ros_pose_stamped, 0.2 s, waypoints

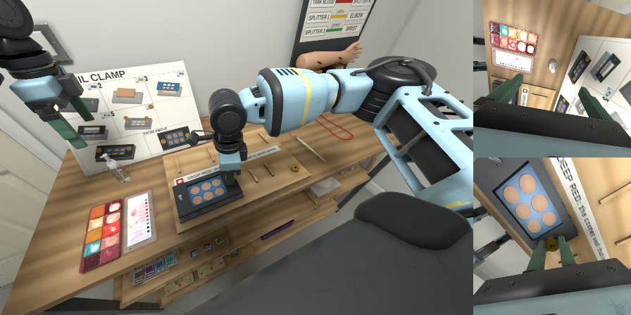R 458 -128 61, 0 0 -100, 95 -30 0, 25. L 628 175 207, -1 1 -100, 100 4 -1, 110. Base. Head -24 46. Camera 195 -32 430, 63 -28 -72, -41 -91 0
right_pose: {position: {x: 0.4579, y: -0.1282, z: 0.0607}, orientation: {x: 0.805, y: 0.593, z: 0.001, w: 0.000}}
right_gripper: {position: 0.0251}
left_pose: {position: {x: 0.6281, y: 0.1746, z: 0.2072}, orientation: {x: -0.693, y: -0.721, z: 0.001, w: 0.007}}
left_gripper: {position: 0.1100}
base: {forward: 0.0000, left: 0.0000, turn_left: 0.000}
head: {pan: -0.420, tilt: 0.805}

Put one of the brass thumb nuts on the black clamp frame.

right_pose: {position: {x: 0.4579, y: -0.1282, z: 0.0587}, orientation: {x: 0.980, y: 0.200, z: 0.001, w: 0.001}}
right_gripper: {position: 0.0145}
left_pose: {position: {x: 0.6273, y: 0.1749, z: 0.2075}, orientation: {x: -0.693, y: -0.720, z: 0.001, w: 0.005}}
base: {forward: 0.0000, left: 0.0003, turn_left: 0.000}
head: {pan: -0.419, tilt: 0.804}
